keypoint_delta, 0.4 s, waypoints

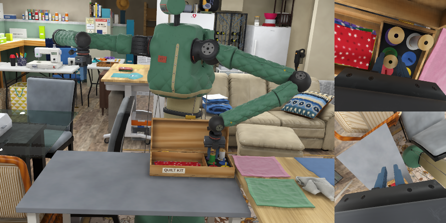R -455 363 1876, 0 100 0, 23 0 97, 20. L 287 750 1736, 0 98 20, 100 0 2, 32. Base. Camera 836, 1 28 96, 100 -5 0

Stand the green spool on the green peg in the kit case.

L500502500495500500504500500 B500500500
